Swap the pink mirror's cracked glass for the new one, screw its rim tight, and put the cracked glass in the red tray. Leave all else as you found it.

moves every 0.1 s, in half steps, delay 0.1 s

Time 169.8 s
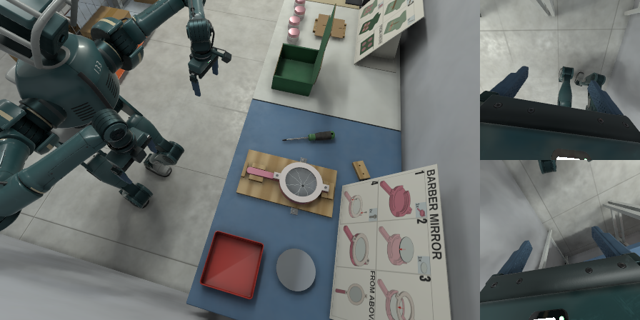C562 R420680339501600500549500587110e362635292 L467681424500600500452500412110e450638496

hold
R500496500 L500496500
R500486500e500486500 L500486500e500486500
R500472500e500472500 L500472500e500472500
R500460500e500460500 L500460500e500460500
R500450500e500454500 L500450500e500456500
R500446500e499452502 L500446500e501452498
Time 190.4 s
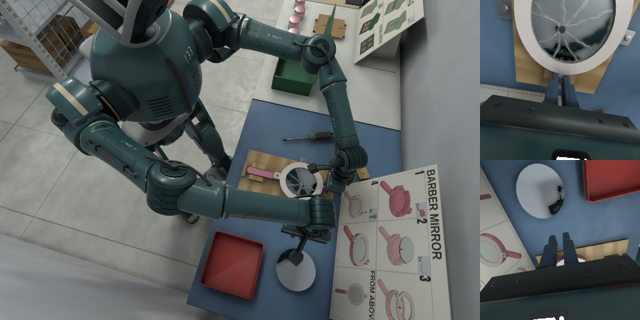C562 R537684287500600500404500527012e464614297 L571707331499600500508500600008e550625398

L502500501503378499500
L502500501503378499500
L502500501503378499500
L502500501501378498500
L501500503500378500500
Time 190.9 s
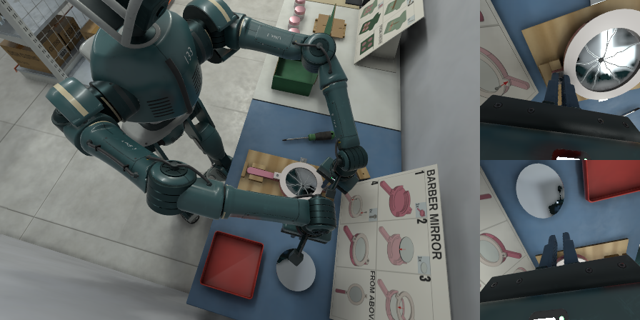C562 R537684287500600500404500527012e464614297 L571707331500600500415500553008e550623397

L501500503502388501500e495484494
L499500502502426501500
L500500500502470501500
hold
L500500500500500500500
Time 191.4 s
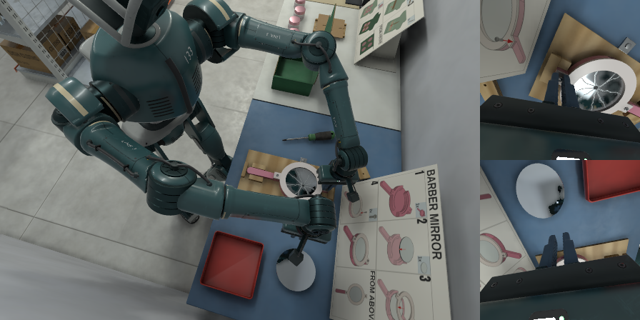C562 R537684287500600500404500527012e464614297 L571707331500600500400500501008e549621396

hold
L499500502500504500510
L499500502500524500507
L500500500500548500500
L498500499500580500500
L500500500498604499500
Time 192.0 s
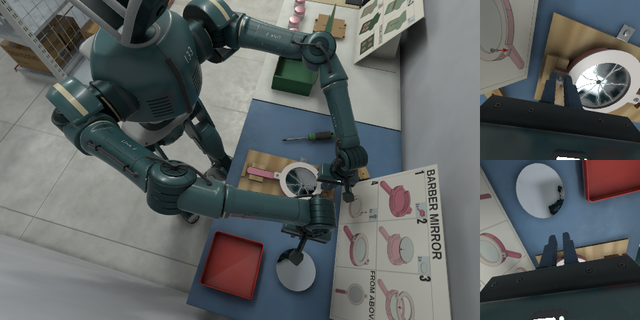C562 R537684287500600500404500527012e464614297 L571706331500600500406500533015e550622397

L500500500498616499500
L500500500500620500500
L498500499500620500500
L500500500500618500500
L500500500497618501500
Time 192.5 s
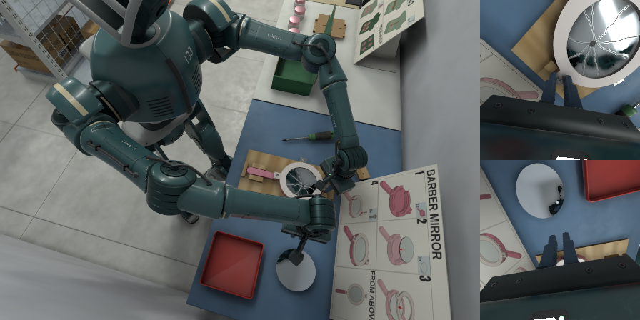C562 R537684287500600500404500527012e464614297 L571706331500600500483500599015e550625398

L502500501499620502500
L502500501500618500500
L501500498498620499500e502502501
L500500500498620499500
L500500500498620499500
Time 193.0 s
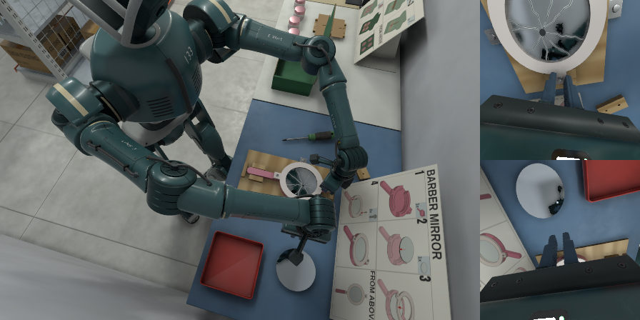C562 R537684287500600500404500527012e464614297 L571706331500600500579500562015e551626399

L500500500500618500500
L500500500500620500500
L500500500500620500500
L500500500499618502500
L500500500499620502500e500500500
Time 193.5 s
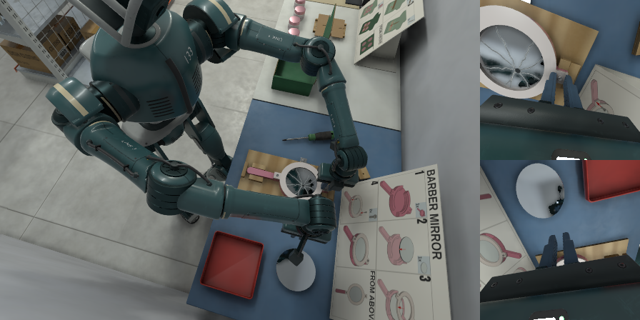C562 R537684287500600500404500527012e464614297 L571706331500600501592500461015e551628400

L500500500498620499500
L499500497498618499500
L500500500500618500500
L500500500500620500500
L500500500500620500500
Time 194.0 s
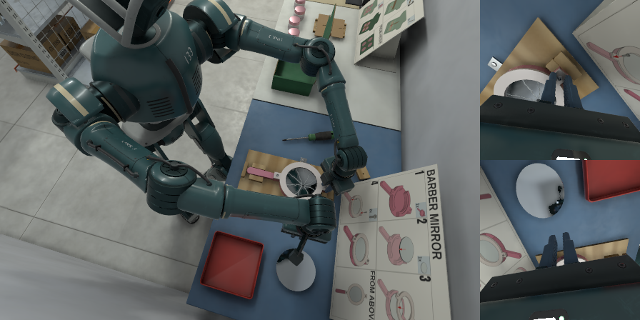C562 R537684287500600500404500527012e464614297 L571706331501600500521500402015e551629400

L500500500500618500500
L500500500500620500500
L500500500499620502500
L500500500499612502500e499500502
L502500501500572500500
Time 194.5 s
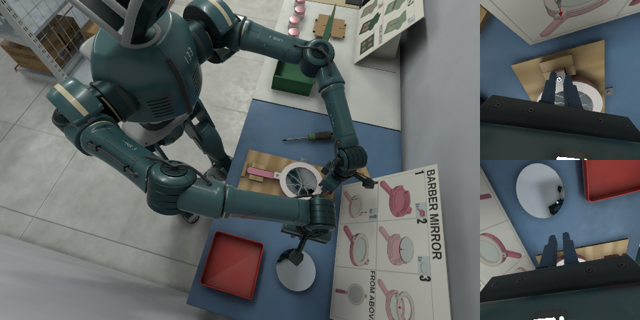C562 R537684287500600500404500527012e464614297 L571706331500600500424500435015e551631401

L500500500
hold
L500500500500500500500
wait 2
L500500500500484500496
L500500500500464500500
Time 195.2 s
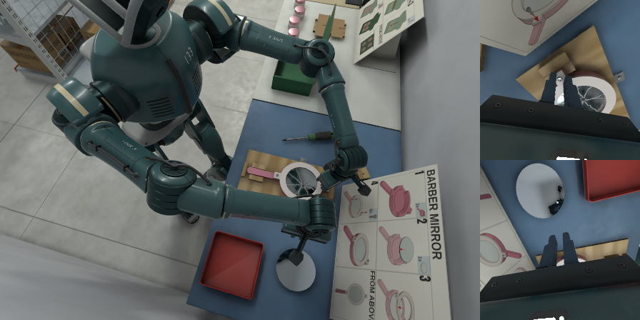C562 R537684287500600500404500527012e464614297 L571707331500600500414500449012e551630401

L499500502500428500497
L499500502500398500500
L500500500500384500497
L500500500500378500500
L500500500502380501500e498488493
